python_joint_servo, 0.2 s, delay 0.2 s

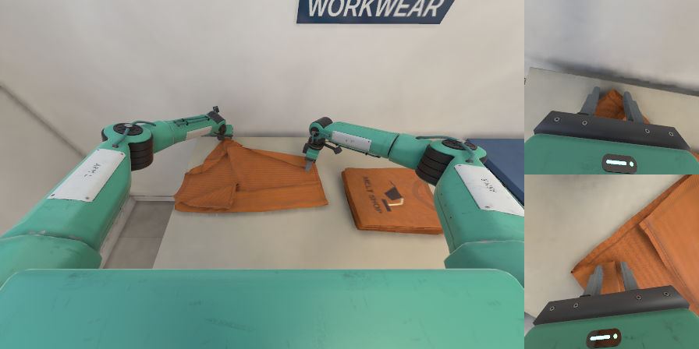R joints 74 33 -95 73 -94 76 -25, 667 -223 29, -9 3 -100, -91 41 9, 34. L joints 78 15 -111 42 78 -38 41, 877 201 29, 53 -1 -85, 0 -100 0, 44. Torso joints 688. Base. Head 0 53. Camera 132 0 671, 60 0 -80, 0 -100 0
right.servo_j([1.290, 0.573, -1.653, 1.266, -1.649, 1.320, -0.437])
right.gripper.move(0.034)
left.servo_j([1.362, 0.265, -1.934, 0.732, 1.363, -0.666, 0.711])
left.gripper.move(0.044)
torso.move(0.688)
base.move(0.000, 0.000, 0.000)
head.move(0.000, 0.919)

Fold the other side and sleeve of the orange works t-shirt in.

right.servo_j([1.277, 0.564, -1.657, 1.249, -1.654, 1.310, -0.442])
left.servo_j([1.333, 0.241, -1.919, 0.674, 1.374, -0.651, 0.675])
head.move(0.000, 0.918)
